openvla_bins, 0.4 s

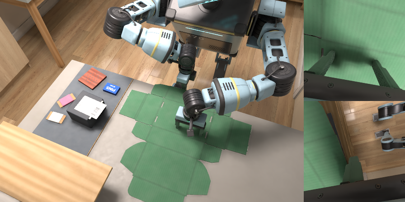R 154 -69 1172, 5 56 82, 40 -77 50, 0. L 156 119 1032, 5 56 83, -93 -29 24, 89. Base. Camera 941, -5 -56 -83

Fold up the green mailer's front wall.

123 133 123 129 125 126 0 128 130 131 128 128 128 209 128 128 128
